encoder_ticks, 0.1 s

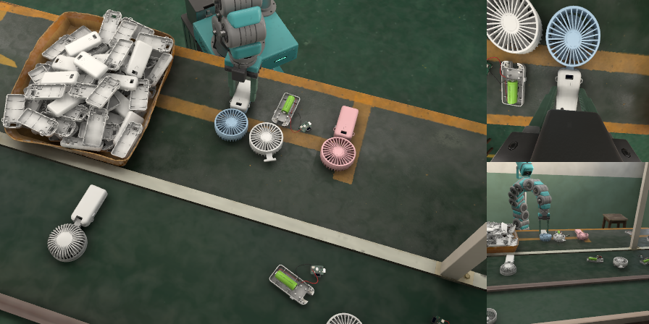R joints 3 0 13 19 -28 33 36, 424 -170 779, 4 -4 -100, -71 -71 0, 43. Torso joints 216. Camera 1127 -519 1922, -41 20 -89, 46 89 -1
2082,2049,2193,2269,1732,2420,2462,43,216

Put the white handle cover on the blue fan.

2084,2050,2193,2271,1731,2418,2464,33,216
